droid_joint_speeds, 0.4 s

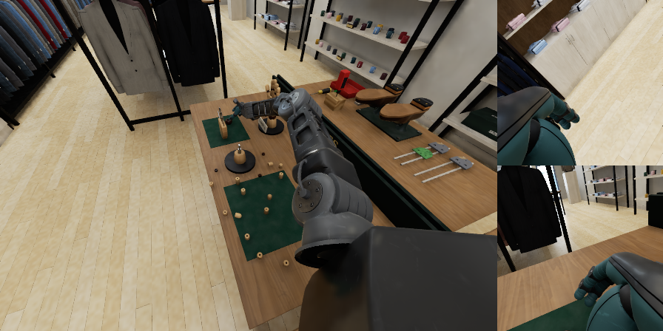R joints 33 91 -80 47 -134 5 -39, 337 -978 803, 68 -19 -71, -22 -97 4, 59, tips 15 10 124, 23 84 125, 6 84 125, -10 40 66. L joints 96 39 -67 102 67 -97 57, 566 138 1113, 0 0 -100, -100 0 0, 96, tips 15 12 123, 21 -106 124, 4 -106 125, -13 -107 122. Torso joints 239. Base. Head -85 49. Camera 167 -78 1401, 6 -66 -75, -100 -9 0

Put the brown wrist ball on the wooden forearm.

[-0.02, -0.11, 0.03, -0.05, -0.42, 0.04, 0.41, 0.38, 0.000, 0.000, 0.000, 0.000, 0.000, 0.000, 0.000, 0.000, 0.000, 0.000, 0.000, 0.000, 0.00, 0.00, 0.00, 0.00, 0.00, 0.00, 0.00, 0.00, 0.000, 0.000, 0.000, 0.000, 0.000, 0.000, 0.000, 0.000, 0.000, 0.000, 0.000, 0.000, 0.000, 0.000, 0.000, 0.000, 0.00, 0.00]
